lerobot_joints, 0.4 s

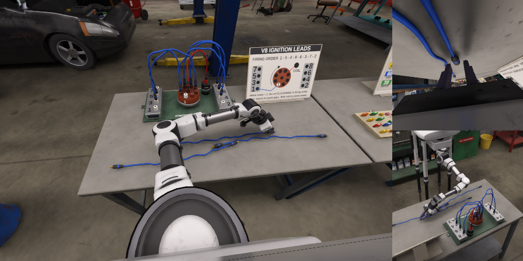R joints -17 69 89 98 -79 -50 -168, 668 -440 30, 0 -70 -71, 100 1 -1, 28. Torso joints 687. Base. Head -6 52. Camera 245 -8 611, 61 -6 -79, -11 -99 0
{"j1.pos": -17.1, "j2.pos": 69.3, "j3.pos": 89.3, "j4.pos": 97.8, "j5.pos": -78.7, "j6.pos": -49.7, "j7.pos": -167.7, "grip.pos": 26, "t1.pos": 686.9, "forward.pos": 0.0, "left.pos": 0.0, "turn_left.pos": 0.0, "pan.pos": -6.0, "tilt.pos": 51.9}

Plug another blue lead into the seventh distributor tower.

{"j1.pos": -16.8, "j2.pos": 68.0, "j3.pos": 90.0, "j4.pos": 96.9, "j5.pos": -77.6, "j6.pos": -48.8, "j7.pos": -167.1, "grip.pos": 26, "t1.pos": 687.0, "forward.pos": -0.2, "left.pos": 0.1, "turn_left.pos": 0.0, "pan.pos": -6.0, "tilt.pos": 51.9}
